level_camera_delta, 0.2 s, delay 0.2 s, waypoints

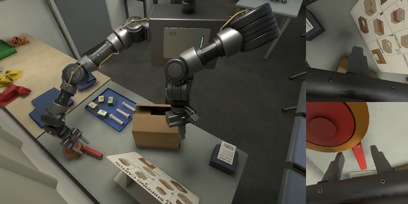R -449 882 383, 44 88 -18, 38 0 93, 55. L 95 606 305, 10 91 -39, -97 0 -24, 0. Base. Camera 941, -3 78 63, 100 4 0

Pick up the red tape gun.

R510519496500498500500 L500499501500500500500 B500500500
